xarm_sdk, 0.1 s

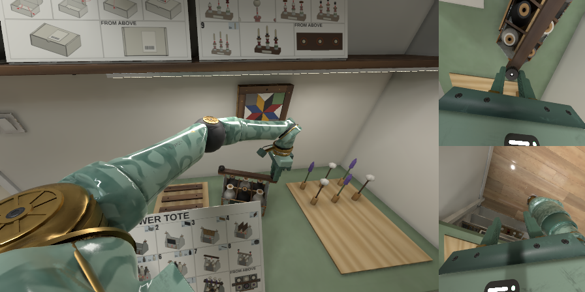R 312 -454 1041, 1 -2 -100, -100 8 -1, 48. L 609 201 1004, -1 0 -100, 71 71 0, 26. Base. Head 42 34. Camera 109 59 1464, 62 56 -56, 67 -74 0
right.set_servo_cartesian([312.3, -453.9, 1040.6, -179.5, -1.4, -94.7])
right.set_gripper_position(373)
left.set_servo_cartesian([608.5, 200.8, 1003.5, -179.9, -0.4, 134.9])
left.set_gripper_position(200)
base.move(0.0, 0.0, 0.0)
head.move(42.1, 34.0)

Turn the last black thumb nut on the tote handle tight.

right.set_servo_cartesian([312.2, -453.6, 1040.8, -179.5, -1.4, -94.7])
right.set_gripper_position(377)
left.set_servo_cartesian([608.3, 201.4, 1003.0, -179.9, -0.4, 125.4])
left.set_gripper_position(0)
